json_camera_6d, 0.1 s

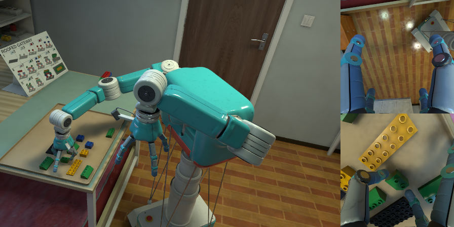R -480 199 1238, -14 82 56, -98 -17 1, 43, tips 0 -28 123, 97 0 108, 0 29 123, -96 0 108. L -75 114 758, -14 83 55, -47 -54 70, 126, tips 0 73 123, 73 0 123, 0 -73 123, -73 0 123. Base. Camera 1702, 14 -82 -55
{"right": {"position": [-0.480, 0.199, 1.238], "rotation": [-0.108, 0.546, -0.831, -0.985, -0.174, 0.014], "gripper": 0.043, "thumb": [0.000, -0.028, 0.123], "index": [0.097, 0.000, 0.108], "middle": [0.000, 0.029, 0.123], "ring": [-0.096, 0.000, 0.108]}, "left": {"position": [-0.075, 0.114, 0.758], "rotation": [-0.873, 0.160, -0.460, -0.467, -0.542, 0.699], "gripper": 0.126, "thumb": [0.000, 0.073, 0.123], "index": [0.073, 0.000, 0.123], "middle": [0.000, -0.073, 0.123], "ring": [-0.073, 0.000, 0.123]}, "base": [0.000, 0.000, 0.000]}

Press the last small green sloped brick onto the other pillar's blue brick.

{"right": {"position": [-0.481, 0.202, 1.240], "rotation": [-0.108, 0.546, -0.831, -0.985, -0.175, 0.013], "gripper": 0.021, "thumb": [0.000, -0.016, 0.123], "index": [0.097, 0.000, 0.108], "middle": [0.000, 0.016, 0.123], "ring": [-0.096, 0.000, 0.108]}, "left": {"position": [-0.075, 0.114, 0.758], "rotation": [-0.873, 0.160, -0.460, -0.467, -0.542, 0.699], "gripper": 0.126, "thumb": [0.000, 0.073, 0.123], "index": [0.073, 0.000, 0.123], "middle": [0.000, -0.073, 0.123], "ring": [-0.073, 0.000, 0.123]}, "base": [0.000, 0.000, 0.000]}
